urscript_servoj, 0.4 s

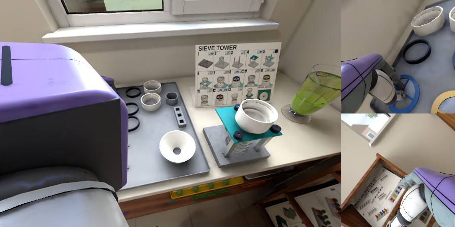R joints -38 16 4 130 67 41 43, 264 -315 94, 98 21 0, 21 -98 0, 96, tips 15 -12 123, 21 106 124, 4 106 125, -13 107 122. L joints 14 52 55 59 63 -66 -39, 284 734 23, 0 0 -100, -93 -37 0, 4, tips 15 -35 124, 22 -54 125, 4 -55 125, -13 -48 122. Torso joints 397. Base. Head 50 46. Camera 149 61 497, 45 53 -72, 76 -65 0
servoj([-0.6617, 0.2780, 0.0773, 2.2730, 1.1640, 0.7188, 0.7461]) # right
rq_move(0) # right
set_thumb([0.015, -0.012, 0.123]) # right
set_index([0.021, 0.106, 0.124]) # right
set_middle([0.004, 0.106, 0.125]) # right
set_ring([-0.013, 0.107, 0.122]) # right
servoj([0.2402, 0.9121, 0.9671, 1.0294, 1.1008, -1.1562, -0.6856]) # left
rq_move(245) # left
set_thumb([0.015, -0.035, 0.124]) # left
set_index([0.022, -0.054, 0.125]) # left
set_middle([0.004, -0.055, 0.125]) # left
set_ring([-0.013, -0.048, 0.122]) # left
set_torso([0.397])
set_base([0.000, 0.000, 0.0000])
set_head([0.8687, 0.8089])

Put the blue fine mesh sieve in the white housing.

servoj([0.1744, 0.9121, 1.0234, 1.2062, 1.1101, -1.2629, -0.6034]) # left
rq_move(255) # left
set_thumb([0.016, -0.043, 0.122]) # left
set_index([0.021, -0.048, 0.123]) # left
set_middle([0.004, -0.053, 0.124]) # left
set_ring([-0.013, -0.048, 0.121]) # left
set_base([0.000, 0.000, 0.0001])
